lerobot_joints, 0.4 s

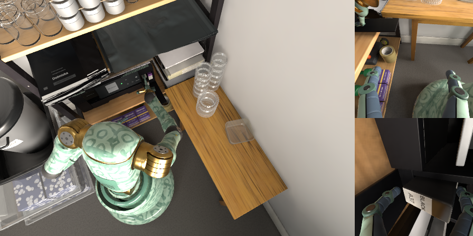R joints 56 4 -60 71 6 -33 32, 561 110 52, 70 50 -52, 42 30 86, 70, tips 0 -24 97, 0 58 90. L joints -28 28 -7 144 36 -41 61, 273 87 82, 58 -58 -58, -71 -71 0, 83, tips 0 50 96, 0 -49 97. Torso joints 45. Camera 16 -274 1131, 34 12 -93, 32 -95 0
{"right_j1.pos": 56.0, "right_j2.pos": 4.3, "right_j3.pos": -60.1, "right_j4.pos": 71.0, "right_j5.pos": 5.5, "right_j6.pos": -33.2, "right_j7.pos": 32.1, "right_grip.pos": 85, "right_thumb_x.pos": 0.0, "right_thumb_y.pos": -23.5, "right_thumb_z.pos": 96.7, "right_index_x.pos": 0.0, "right_index_y.pos": 57.7, "right_index_z.pos": 90.4, "left_j1.pos": -27.8, "left_j2.pos": 28.1, "left_j3.pos": -7.1, "left_j4.pos": 143.9, "left_j5.pos": 36.3, "left_j6.pos": -40.7, "left_j7.pos": 60.6, "left_grip.pos": 100, "left_thumb_x.pos": 0.0, "left_thumb_y.pos": 49.7, "left_thumb_z.pos": 96.4, "left_index_x.pos": 0.0, "left_index_y.pos": -49.3, "left_index_z.pos": 96.7, "t1.pos": 45.0}

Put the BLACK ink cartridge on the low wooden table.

{"right_j1.pos": 42.4, "right_j2.pos": -6.8, "right_j3.pos": -41.8, "right_j4.pos": 66.1, "right_j5.pos": -33.2, "right_j6.pos": -21.8, "right_j7.pos": 46.0, "right_grip.pos": 75, "right_thumb_x.pos": 0.0, "right_thumb_y.pos": -23.5, "right_thumb_z.pos": 96.7, "right_index_x.pos": 0.0, "right_index_y.pos": 49.9, "right_index_z.pos": 94.1, "left_j1.pos": -27.8, "left_j2.pos": 28.1, "left_j3.pos": -7.1, "left_j4.pos": 144.0, "left_j5.pos": 36.3, "left_j6.pos": -40.7, "left_j7.pos": 60.6, "left_grip.pos": 100, "left_thumb_x.pos": 0.0, "left_thumb_y.pos": 49.7, "left_thumb_z.pos": 96.4, "left_index_x.pos": 0.0, "left_index_y.pos": -49.4, "left_index_z.pos": 96.7, "t1.pos": 45.0}
